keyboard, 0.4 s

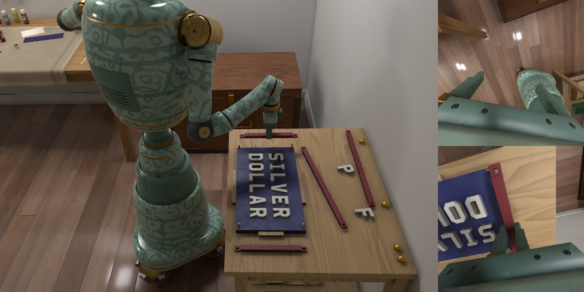R 147 977 1191, 0 100 1, 4 -1 100, 17. L -440 982 1786, 0 100 0, 85 0 -53, 110. Base. Camera 1055, -3 65 76, 100 5 0

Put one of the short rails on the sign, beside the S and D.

R> a11 f10 s15 x17
